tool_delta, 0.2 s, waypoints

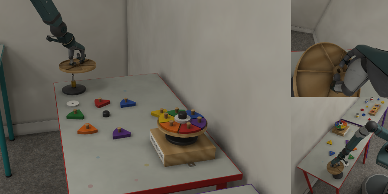R -330 623 1762, 1 100 0, 60 0 80, 11, tips 17 28 107, 18 64 109, 6 45 63. Base. Camera 761, 0 41 91, 100 0 0

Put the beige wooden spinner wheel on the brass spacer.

R516483508500500498489t500506497i501490495m500500500 B500500500
